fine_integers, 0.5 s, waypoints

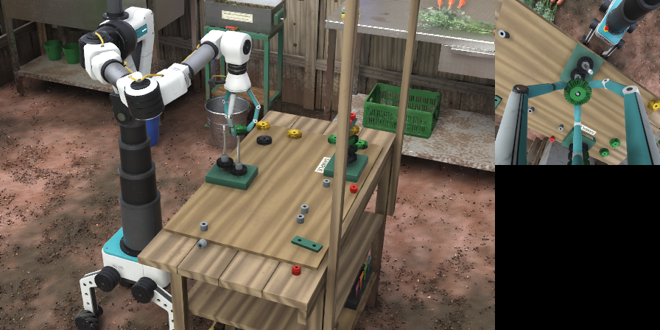R 475 -99 208, 0 0 -100, -4 100 0, 52, tips 0 -32 198, 28 16 199, -29 17 199. Base. Camera 1331 -1991 1290, -34 79 -51, 92 40 0
47459,-9857,20844,-671,31379,-73,5205,0,-3162,19825,2812,1646,19881,-2851,1676,19878,0,0,0

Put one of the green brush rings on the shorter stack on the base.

47453,-9857,15885,-671,31360,-69,3695,0,-1369,19421,215,147,19081,-324,268,19087,-4,11,0
